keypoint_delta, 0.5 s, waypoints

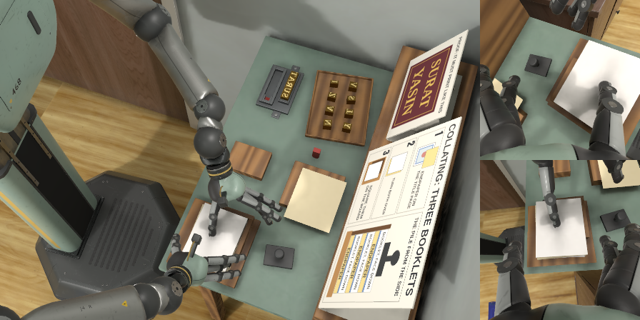R -135 1301 406, 26 73 63, 93 0 -38, 126, tips 0 -75 145, 23 97 133, 0 73 147, -23 96 135. L -48 1324 476, 27 74 -61, -96 28 -9, 126, tips 0 75 145, 23 -102 129, 0 -73 147, -23 -103 129. Base. Camera 1413, -3 90 44, 100 4 0

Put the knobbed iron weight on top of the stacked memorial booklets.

R501498500498500499499501500t500500500i500505497m500501500r500506495 L500500500505499501496501500t500501499i500501501m500500500r500500500
